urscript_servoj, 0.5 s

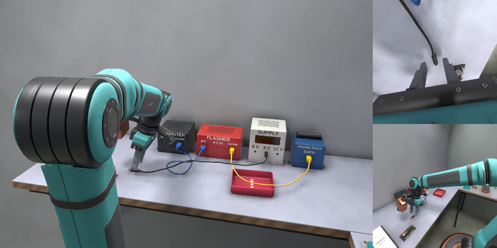R joints -20 -15 123 19 70 -91, 447 212 39, -8 30 -95, -97 -25 0, 36. Camera -344 -370 543, 83 42 -36, 45 -89 0
servoj([-0.3452, -0.2547, 2.1551, 0.3347, 1.2287, -1.5936])
rq_move(171)

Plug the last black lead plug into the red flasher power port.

servoj([-0.3610, -0.2441, 2.1910, 0.3408, 1.1753, -1.5833])
